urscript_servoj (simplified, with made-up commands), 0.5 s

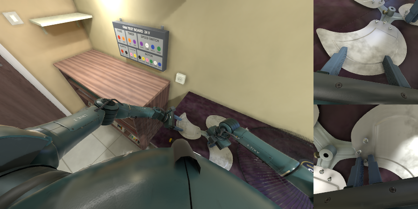R joints 28 43 -55 94 -131 80 98, 402 -251 768, -1 1 -100, -85 -53 0, 11. L joints 58 9 -110 46 -9 29 -111, 502 -67 767, 12 -82 -56, -99 -14 0, 72. Torso joints 470. Base. Head 11 49. Camera 103 16 1395, 65 13 -75, 20 -98 0
right: servoj([0.4925, 0.7583, -0.9543, 1.6327, -2.2820, 1.3882, 1.7061])
right: rq_move(230)
left: servoj([1.0075, 0.1541, -1.9275, 0.8091, -0.1634, 0.5006, -1.9386])
left: rq_move(88)
set_torso([0.470])
set_base([0.000, 0.000, 0.0000])
set_head([0.2005, 0.8496])

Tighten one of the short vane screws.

right: servoj([0.6363, 0.8075, -1.1633, 1.6213, -2.1864, 1.2961, 0.5845])
left: servoj([0.9929, 0.1258, -1.9547, 0.7552, -0.1731, 0.5070, -1.9234])
left: rq_move(87)
set_torso([0.468])
set_head([0.2012, 0.8468])
